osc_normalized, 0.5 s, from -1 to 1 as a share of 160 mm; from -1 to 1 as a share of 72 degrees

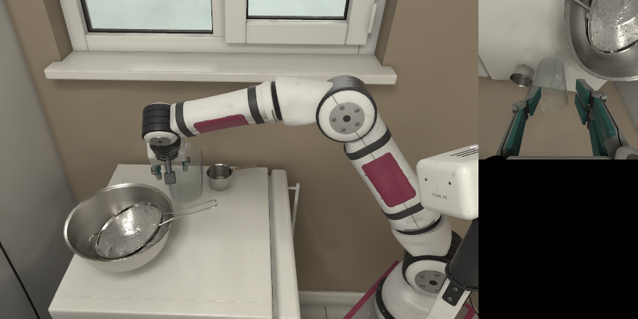R 913 254 190, 43 -29 -85, 53 85 -2, 56. Camera 235 644 791, 59 -54 -60, -68 -73 0

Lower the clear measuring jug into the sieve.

[0.024, 0.075, -0.039, -0.041, -0.059, -0.255, 0.07]
